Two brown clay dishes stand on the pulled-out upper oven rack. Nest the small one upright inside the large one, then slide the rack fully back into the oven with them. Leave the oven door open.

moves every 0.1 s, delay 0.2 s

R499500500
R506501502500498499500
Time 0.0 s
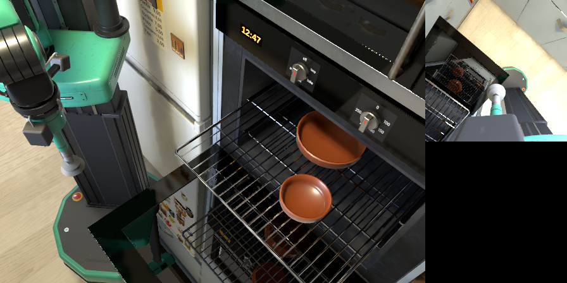C553 R434652348500600499400500508040e399545409

R517503506499495497500
R530506510499491495500
R540508513499488493500
R547509514498487492500
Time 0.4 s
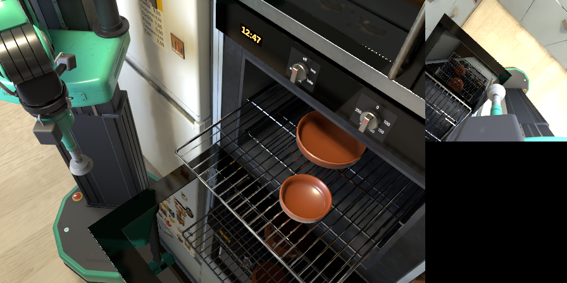C553 R442653350504600498400504500040e401545409

R549509514498486491500
R549510515498485491500
R549509515498485491500
R549509515499486491500
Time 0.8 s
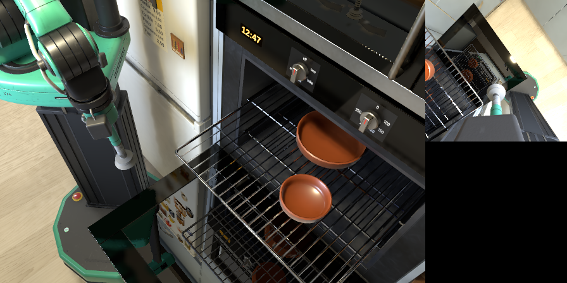C553 R466658357517598498404516476040e407547407

R549510515499486491500
R549510515498486491500
R550509515498485491500
R550509515499485490500
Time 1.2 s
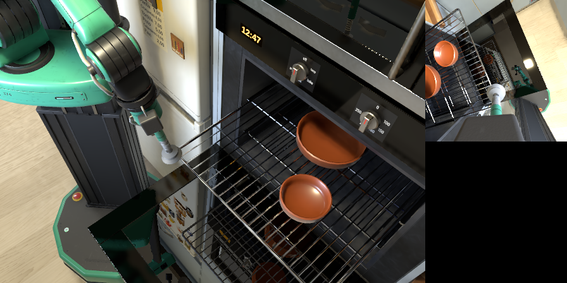C553 R486662362527596500412525459040e416551404

R550509515499486490500
R549509514498486491500
R549509515498485491500
R550510515498485491500
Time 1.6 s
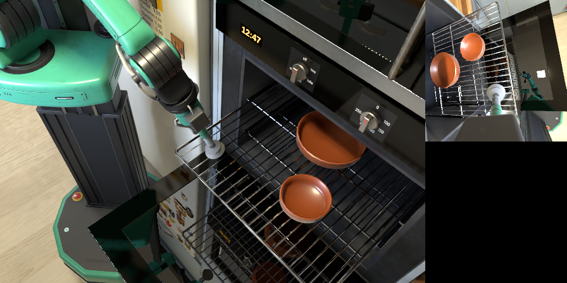C553 R511667370539592505429534438040e427557401

R550510515499486490500
R549511516499486490500
R548511516498485491500
R548512516498485491500
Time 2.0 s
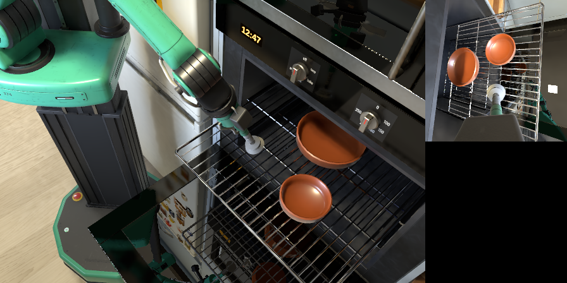C553 R531671376548587512446539425040e439567399

R547512516499486491500
R541510514499488492500
R532507511499491493500
R518504507499494495500
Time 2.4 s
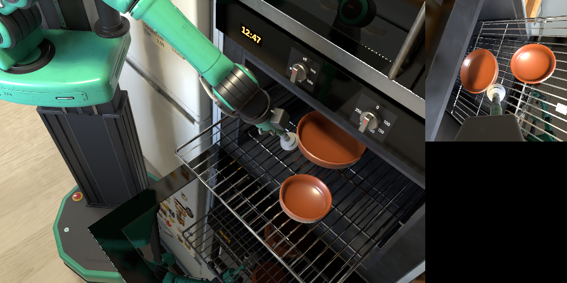C553 R551677382553582520468542415040e451580397

R506501503
hold
hold
hold
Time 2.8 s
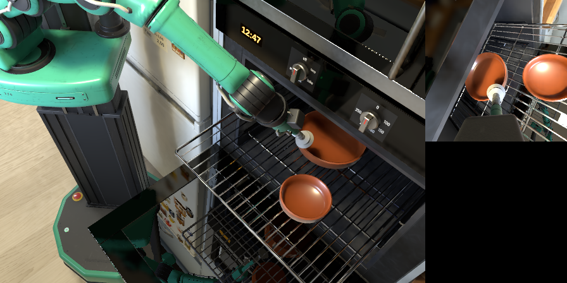C553 R556678384555580522474542413040e453585397

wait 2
R497499499
hold
R498499500
hold
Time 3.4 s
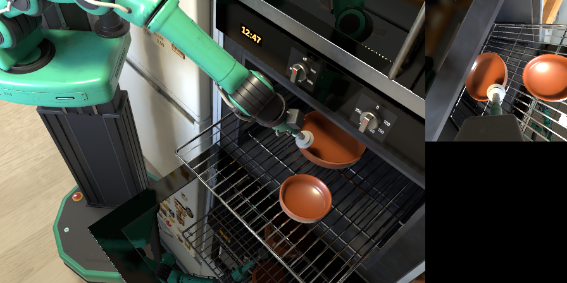C553 R556678384556580522474542413040e453584397

hold
R508505503
R517511507
R522517510
R523520509
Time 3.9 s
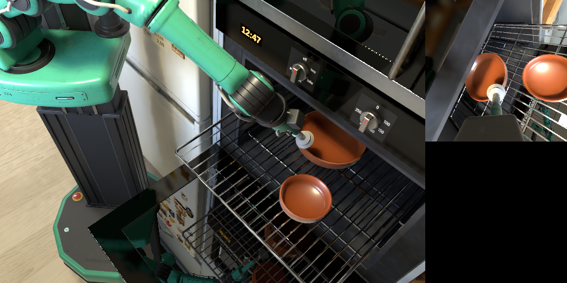C553 R558680385555580522474542413040e456589397

R517521507
R509519505
R503515502
R499513500
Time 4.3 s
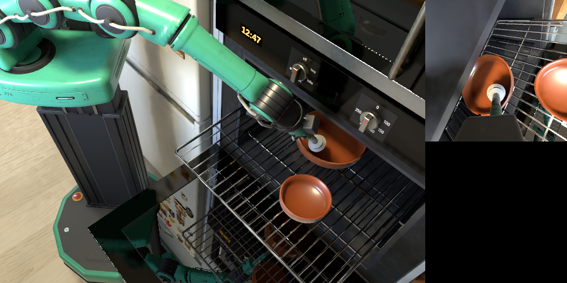C553 R568690389555580522474542413040e461600398

R495508497
R492502494
R490499493
R488499493
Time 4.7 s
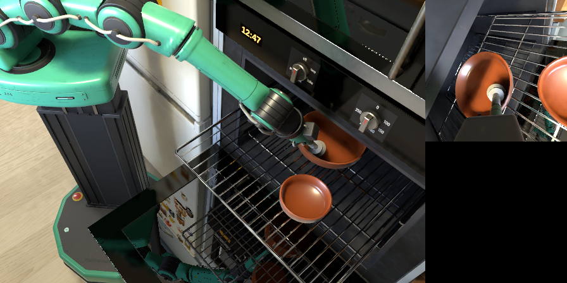C553 R567694388555580522474542413040e461602398

R485500491
R484499489
R484499489
R486499491
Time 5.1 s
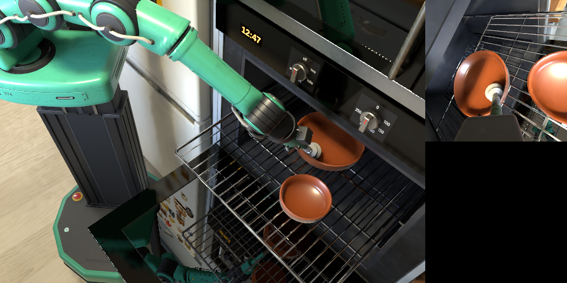C553 R562694384556580522474542413040e459599396

hold
R496499499
hold
hold
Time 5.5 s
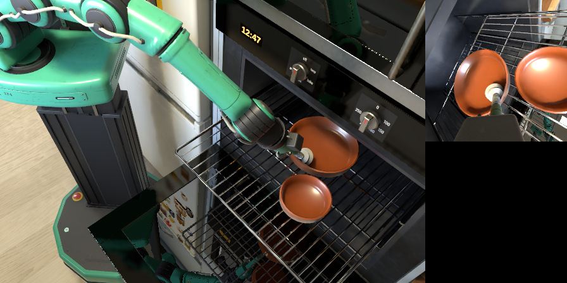C553 R558694381556580522474542413040e457597394

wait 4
R500488502
R502476502500501500500
R502466499500503501500
R498466493499505504500
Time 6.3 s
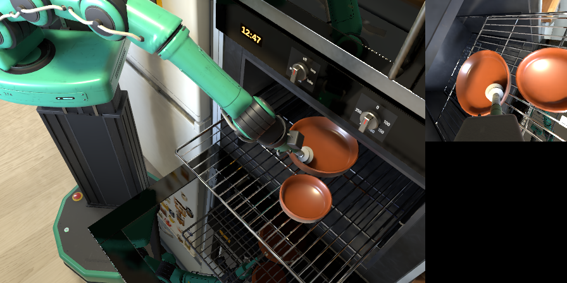C553 R559689382556580522473542413040e457594395

R492478481499509508500
R486495470498513511500
R482505465498514511500
R483504465498514511500
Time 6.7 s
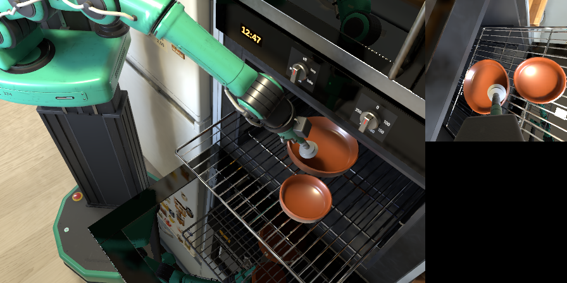C553 R556680374549586514458537417040e455589395

R483504466498514511500
R483503468497513511500
R485502474498511509500
R489501482498508506500
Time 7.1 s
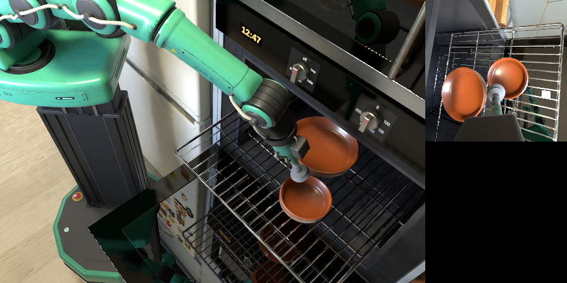C553 R549682359536593502437527427040e456592392

R493501491499504503500
hold
hold
R499499501
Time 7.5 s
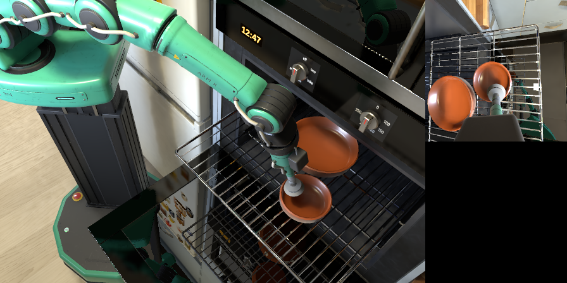C553 R547683354531595499430522432040e456594390

R499501500
R501508500
R503517500
R505523500500501500500
R505525500
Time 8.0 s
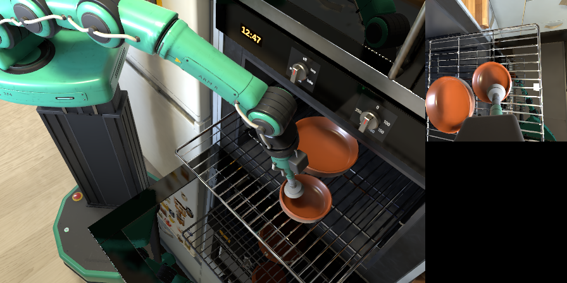C553 R548687354531595499430522432040e458598390

R504521500
R503515500
R502511500
R502511501
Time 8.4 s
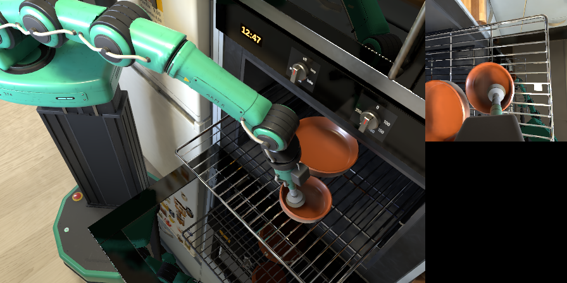C553 R550697353531595499430522432040e460607389

R501508501
R500506501
hold
hold
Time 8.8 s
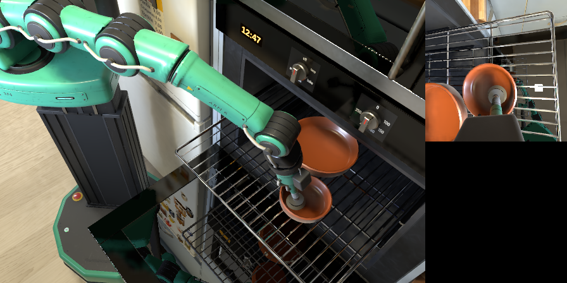C553 R552700353531595499430522432040e461613389

R497501501
R497501501500500500460
hold
hold
hold
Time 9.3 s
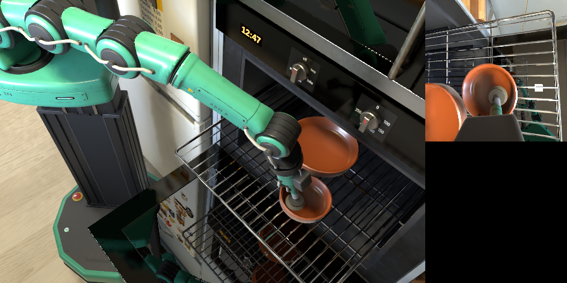C553 R552700353531595499430522432040e461613389

hold
hold
hold
hold
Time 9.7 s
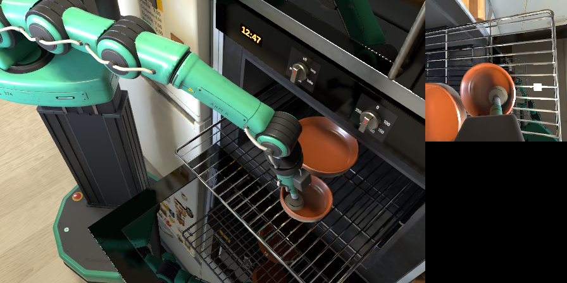C553 R551700354530595498429521432000e461613389

R498488500500499498500
R498475500500497498500
R501458502500495496500
R501455509501492496500
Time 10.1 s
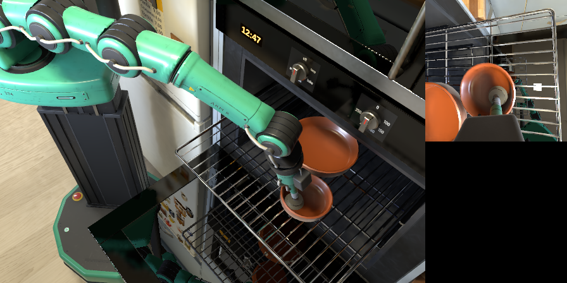C553 R551698354530595499430521432000e460609389

R506468520501488494500
R511489531501484492500
R514500538502483490500
R516499539503483490500
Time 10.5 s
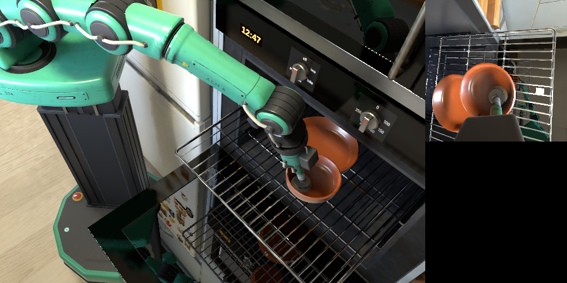C553 R554683360536593504443526422000e459598392

R516499539503484490500
R515500538504485490500
R512500531504487492500
R508500523503490494500
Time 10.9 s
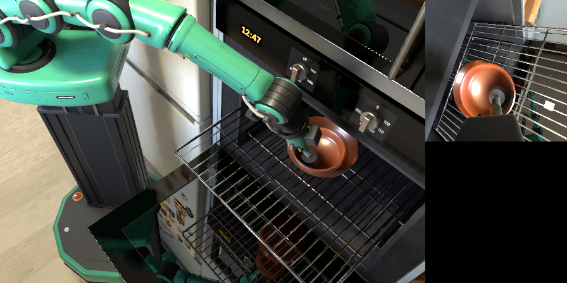C553 R562684378546587517468535412000e460598395

R504499512
R501498503501499498500
R499498499
hold
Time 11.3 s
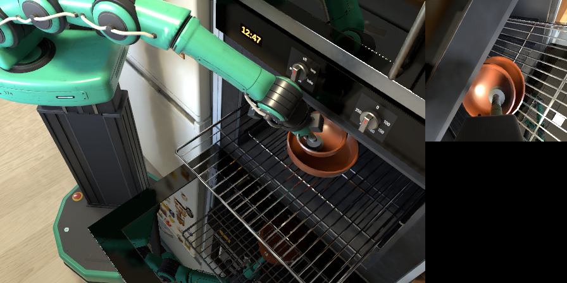C553 R565684387549583525480539410000e461600396

hold
hold
hold
R499499498
hold
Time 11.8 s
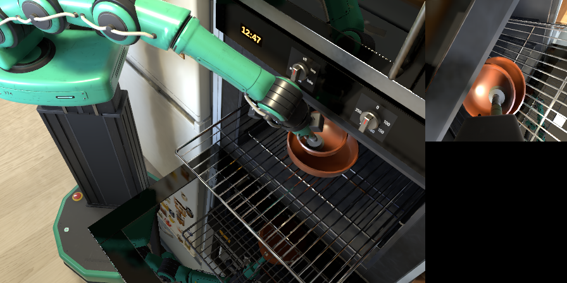C553 R565684387549583525480539410000e461600396

hold
hold
R498507499499500501500
R498516500498500503500
R499522501498500504500
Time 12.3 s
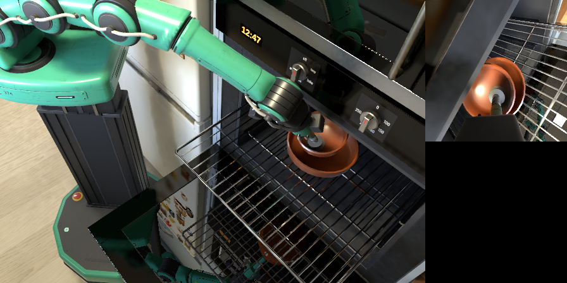C553 R565684386549583525480539410000e461601396

R500520500498500504500
R499515500498500503500
R498510499498500502500
R498507499498500502500
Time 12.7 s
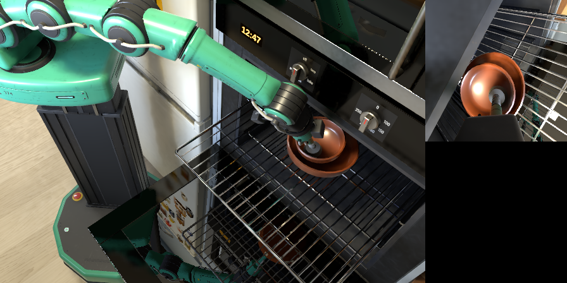C553 R566694387542588522478534409000e464611397

R498507499499500503530
R498504500
hold
R497501500500500500500
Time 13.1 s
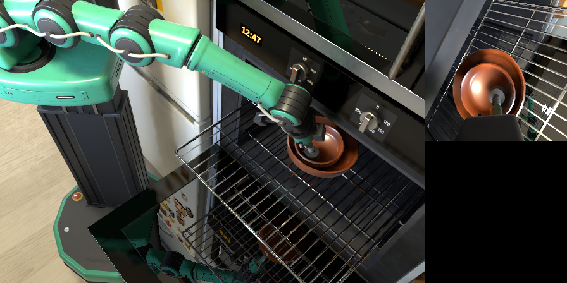C553 R566697387539590520476531408040e465617398

hold
hold
hold
hold
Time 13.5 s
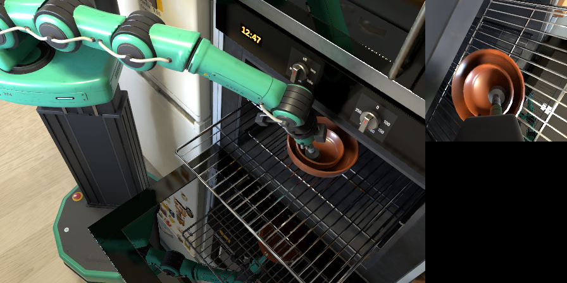C553 R566697386538590520476531408040e465617398

R497500500
R497498500500500499500
R495488499501500497500
R492476498503500494500
R488463495504502492500
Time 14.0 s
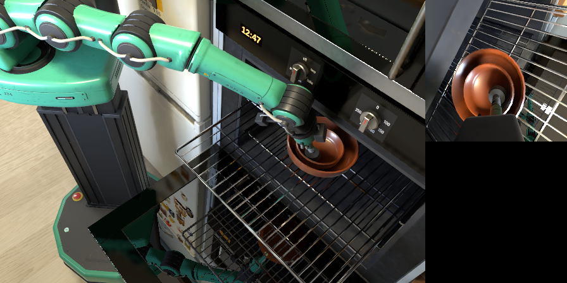C553 R566697387539590520477531408040e465613398

R483459493504506492500
R480471491503511495500
R479490491501516500500
R481499490500518502500
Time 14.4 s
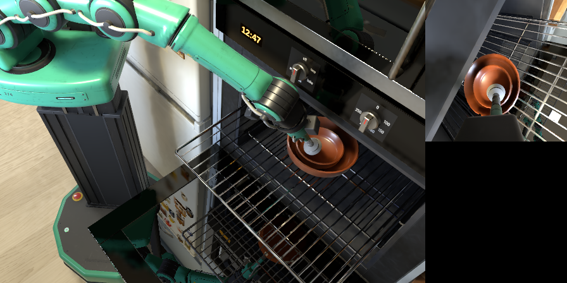C553 R559681383551583520472539412040e456590397

R482499491499518503500
R480499491499519503500
R481499491499519502500
R481500491500518502500
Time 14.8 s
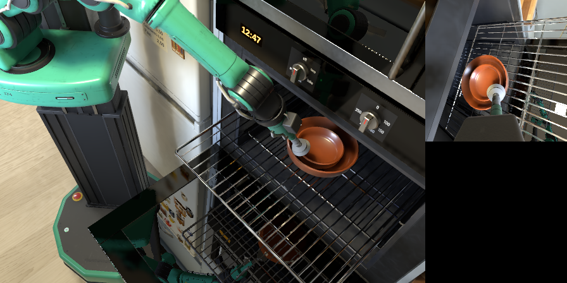C553 R551681379552585506448537423040e451580400

R481500491500518503500
R482499490499519502500
R480500489499519500500
R473501485499517496500
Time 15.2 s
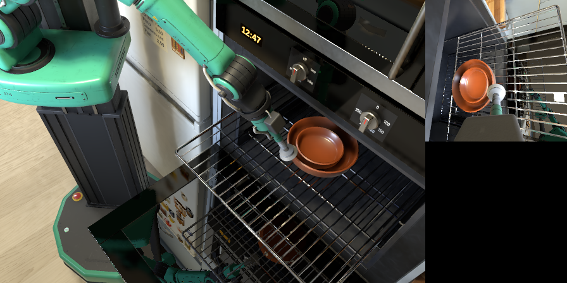C553 R545681376550586493430536438040e448575403

R466501481497514491500
R461502478495508487500
R460502478494503485500
R463503478495496485500
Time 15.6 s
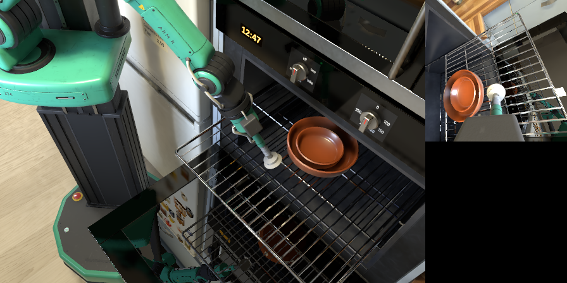C553 R531682368557579477422543454040e441568404

R468503481496490486500
R472504485497486487500
R473504486498485488500
R473504486498485488500
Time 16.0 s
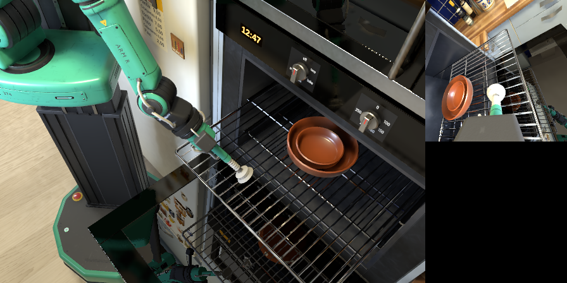C553 R517683361572566479436553445040e434569394

R474504487499485488500
R475504487500485488500
R476505488500485488500
R479508489501484489500
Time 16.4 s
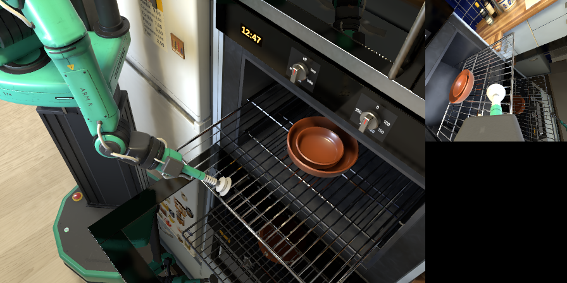C553 R506685355586552496460561431040e428577377

R482511491501484490500
R488516494502484490500
R494520499502484490500
R500523503502484491500
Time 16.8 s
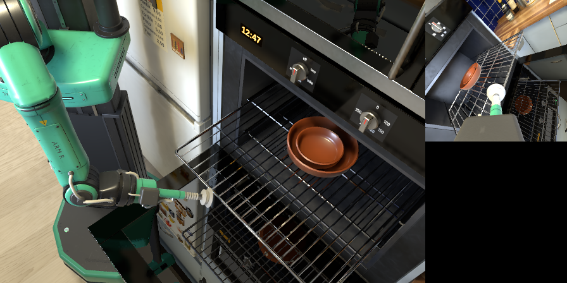C553 R497690350591537517487566426040e421592362

R505522506502485492500
R510515510502488494500
R513507514501491496500
R509501511
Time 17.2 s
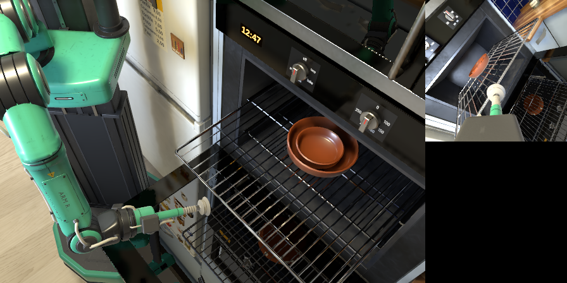C553 R498700351588525540513569428040e423612356

R503499504500499500500
hold
hold
hold
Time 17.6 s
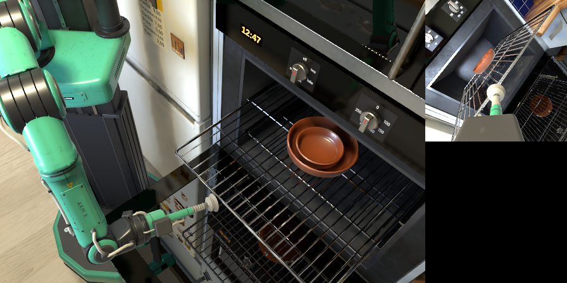C553 R502701354586523546519569430040e425614357

hold
R500499502
R500499503
hold
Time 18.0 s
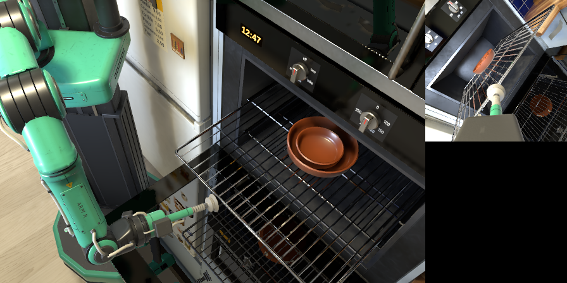C553 R502701354586523545519569430040e425614357

hold
hold
R505500506
R511500511
R513500514
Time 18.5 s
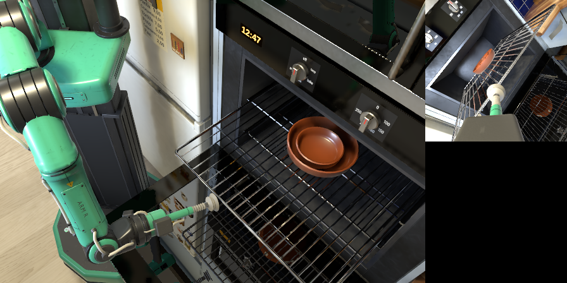C553 R503701355586523545519569430040e426614357

R514499514
R517499518
R521499522
R527499527
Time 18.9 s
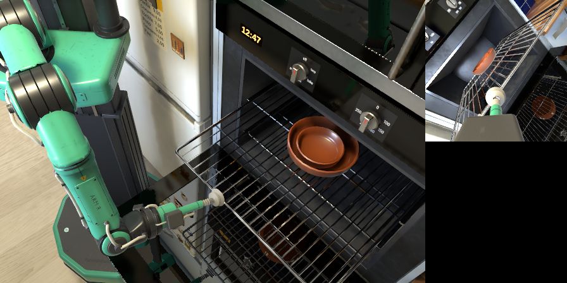C553 R510701360586523545519569430040e431614360

R533499531
R535499533
R536499533
R536499532
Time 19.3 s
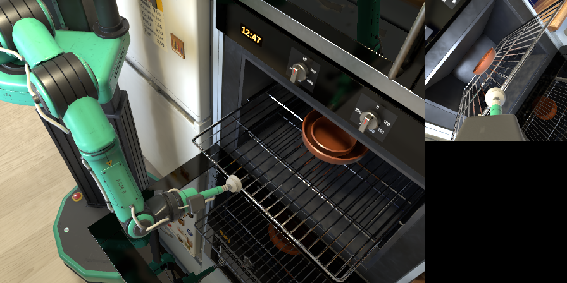C553 R523701372586523546519569430040e440614368

R536500532
R536499532
R536499533
R537499533
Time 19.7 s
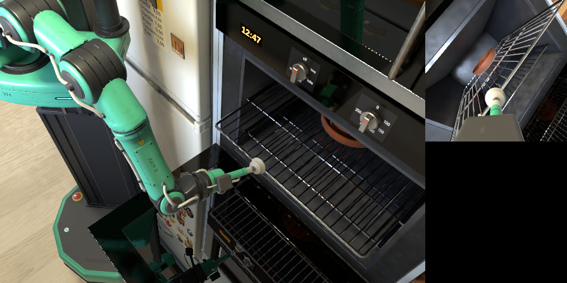C553 R538701385586523545519569430040e450615377

R536499532
R533499529
R528499526
R521499520
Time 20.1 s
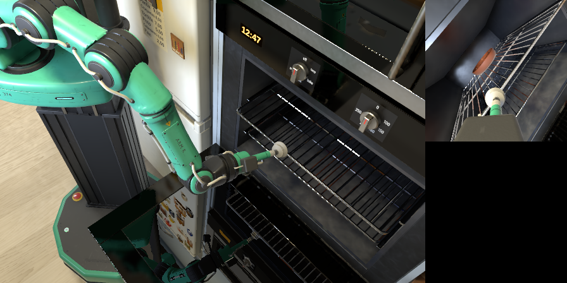C553 R555701399586523546519569430040e457618387

R515499514
R511499510
R509498509
R509498508
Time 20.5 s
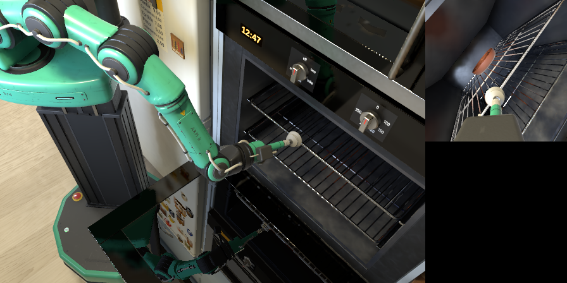C553 R561702404586523546519569430040e460620392

R508498508
R505498506
hold
hold
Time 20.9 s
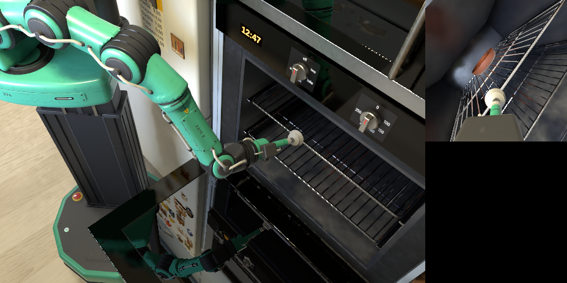C553 R563702405586523545519569430040e461621393

R495497498
R484497489
R473496479
R464494471
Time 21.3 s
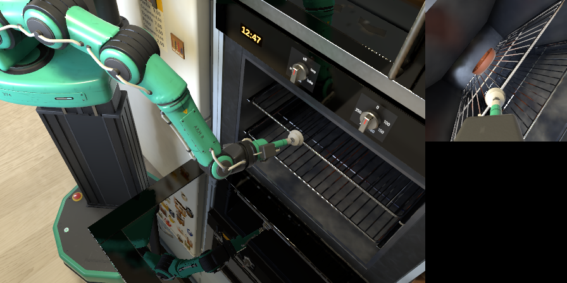C553 R559701402586523546519569430040e460620391

R460491468
R461490468
R463490470
R466490472
